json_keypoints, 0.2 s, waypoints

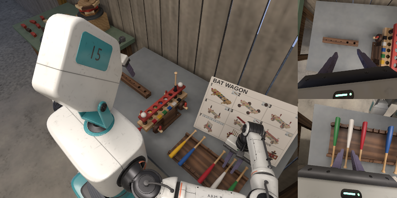R 417 -363 55, -26 0 -97, 1 100 0, 30. L 424 332 242, 33 8 -94, 25 -97 0, 80. Base. Camera -34 -402 987, 41 50 -76, 71 -70 -9
{"right": {"points": [448.1, -363.5, 171.2, 416.8, -387.7, 55.2, 417.5, -338.0, 55.3]}, "left": {"points": [384.8, 322.3, 354.7, 436.6, 284.0, 241.8, 411.8, 380.8, 241.8]}, "base": [0.0, 0.0, 0.000]}

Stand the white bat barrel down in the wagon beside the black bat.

{"right": {"points": [447.8, -363.5, 156.8, 416.7, -387.7, 40.7, 417.4, -338.0, 40.8]}, "left": {"points": [384.7, 322.4, 354.4, 436.5, 284.0, 241.5, 411.6, 380.8, 241.5]}, "base": [-0.2, 0.0, 0.000]}
